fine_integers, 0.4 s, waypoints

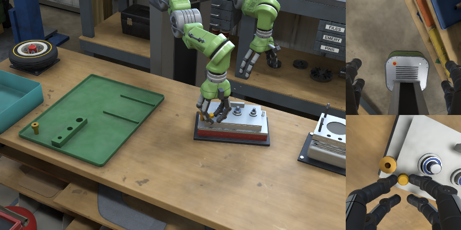R 588 -340 89, 0 0 -100, 28 96 0, 15, tips 18 -16 147, 18 16 147, -18 13 146, -18 -12 147. L 386 46 54, 0 0 -100, 0 -100 0, 126, tips 18 74 147, 18 -74 147, -18 -74 147, -18 74 147. Base. Camera 1514 -1118 984, -67 45 -60, 54 84 2
58821,-33961,8897,4366,31074,9,1511,1832,-1550,14706,1842,1561,14720,-1842,1304,14646,-1842,-1233,14684,38568,4565,5392,-31411,-5,22,12610,1842,7400,14658,1842,-7407,14654,-1842,-7407,14654,-1842,7407,14654,0,0,0

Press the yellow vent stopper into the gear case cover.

58809,-33965,8857,4368,31085,1,1638,1831,-1486,14659,1842,1704,14675,-1842,567,14651,-1842,-483,14636,38589,4547,5370,-31421,-5,14,12610,1842,7400,14657,1842,-7409,14653,-1842,-7408,14653,-1842,7408,14654,-3,-2,1
